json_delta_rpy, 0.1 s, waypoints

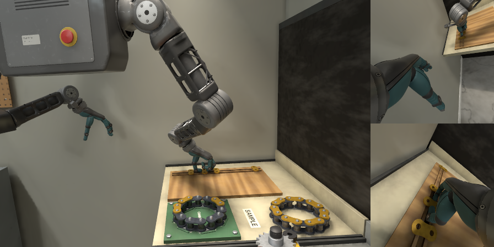R 391 -354 15, 0 -2 -100, 14 -99 2, 8, tips 17 31 105, 18 64 106, 6 43 71, -10 41 63. L 352 121 209, -1 -1 -100, -71 71 0, 96, tips 15 12 123, 21 -106 124, 4 -106 125, -13 -107 122. Base. Camera -713 -439 456, 97 14 -18, 14 -99 -5

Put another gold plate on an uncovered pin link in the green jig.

{"right": {"position": {"x": 0.0, "y": 0.0, "z": 3.0}, "rotation": {"roll": 0.0, "pitch": 0.0, "yaw": 0.5}, "grip": 0.00, "thumb": {"thumb_x": 1.0, "thumb_y": 6.0, "thumb_z": -2.0}, "index": {"index_x": 1.0, "index_y": -6.5, "index_z": -2.0}, "middle": {"middle_x": 0.0, "middle_y": 0.0, "middle_z": -3.0}, "ring": {"ring_x": 0.0, "ring_y": -0.1, "ring_z": -2.1}}, "left": {"position": {"x": 0.3, "y": 0.7, "z": 0.3}, "rotation": {"roll": 0.0, "pitch": -0.3, "yaw": 0.8}, "thumb": {"thumb_x": -0.1, "thumb_y": -0.1, "thumb_z": 0.0}, "index": {"index_x": 0.0, "index_y": 0.1, "index_z": 0.0}, "middle": {"middle_x": 0.0, "middle_y": 0.1, "middle_z": 0.0}, "ring": {"ring_x": -0.1, "ring_y": 0.0, "ring_z": 0.0}}, "base": {"forward": 0.0, "left": -0.1, "turn_left": 0.0}}
